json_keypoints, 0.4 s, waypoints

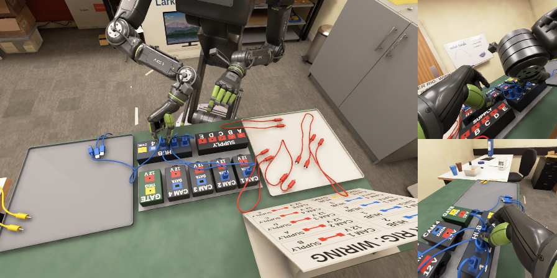R 552 -2 74, 56 28 -78, 50 -87 5, 2, tips 16 35 125, 16 59 126, 6 45 62, -10 43 56, -22 42 51. L 423 118 152, 69 -22 -69, -72 -10 -69, 12, tips 15 -27 124, 15 -66 125, 6 -43 74, -10 -41 66, -21 -39 59. Base. Camera 855 233 625, -55 -14 -82, -32 95 5
{"right": {"points": [485.0, -35.6, 168.0, 546.8, 7.5, 73.9, 557.9, -11.8, 75.0], "thumb": [16.4, 34.7, 124.6], "index": [15.9, 59.0, 125.7], "middle": [6.4, 44.9, 62.3], "ring": [-10.2, 43.2, 55.6], "little": [-22.1, 42.0, 50.9]}, "left": {"points": [340.0, 144.6, 235.0, 411.0, 116.3, 141.0, 434.3, 119.5, 163.3], "thumb": [15.0, -27.3, 124.5], "index": [15.2, -66.1, 125.2], "middle": [6.4, -43.4, 74.3], "ring": [-9.9, -40.6, 65.6], "little": [-21.5, -39.5, 59.2]}, "base": [0.0, 0.0, 0.000]}

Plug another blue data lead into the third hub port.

{"right": {"points": [484.4, -35.2, 162.9, 546.8, 6.3, 68.6, 556.7, -11.0, 69.7], "thumb": [20.4, 75.7, 102.2], "index": [24.0, 20.4, 102.3], "middle": [6.4, 45.0, 62.3], "ring": [-10.3, 43.4, 55.2], "little": [-21.7, 42.0, 51.0]}, "left": {"points": [340.5, 144.6, 234.9, 411.3, 116.3, 140.8, 434.7, 119.5, 163.1], "thumb": [15.1, -27.3, 124.5], "index": [15.5, -66.2, 125.2], "middle": [6.4, -43.2, 74.7], "ring": [-9.9, -40.6, 65.1], "little": [-20.9, -38.9, 58.3]}, "base": [0.1, -0.1, 0.000]}
